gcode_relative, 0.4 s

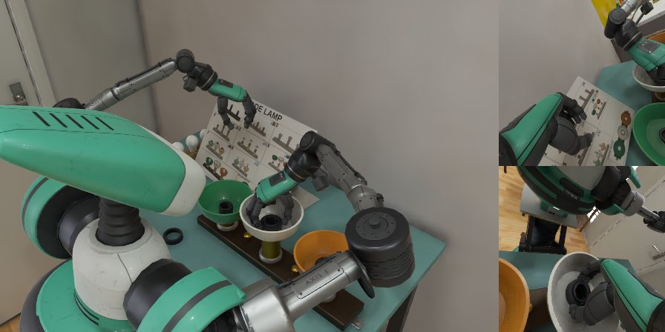R 417 -10 143, 0 -1 -100, -79 62 -1, 47, tips 16 16 124, 24 78 125, 7 79 125, -10 41 58, -22 41 53. L 539 229 273, 10 -10 -99, -70 70 -15, 27, tips 15 -25 125, 21 -68 125, 4 -67 125, -13 -68 122, -27 -71 109. Base. Camera -137 -504 823, 57 59 -57, 71 -70 -1

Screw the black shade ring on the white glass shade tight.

T1 G91 G1 X-0.1 Y-0.7 Z-0.4 A-0.4 B-0.1 C-44.2 S32.4
T1 M100 (little) -0.3 1.0 -1.7
T2 G91 G1 X0.0 Y0.0 Z0.0 A0.0 B0.0 C0.0 S27.1
